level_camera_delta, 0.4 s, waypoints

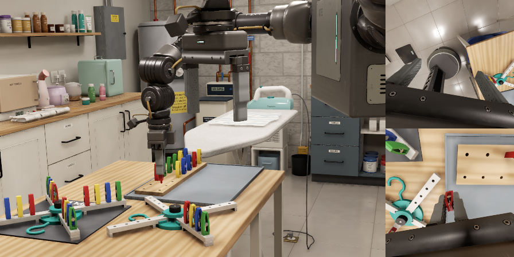R -105 373 1445, -1 100 1, 14 0 99, 15. L 32 114 811, 0 100 0, -58 0 81, 110. Base. Camera 469, -1 17 98, 100 3 0

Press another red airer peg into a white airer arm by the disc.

R486500346499449500485 L500500500 B500500500
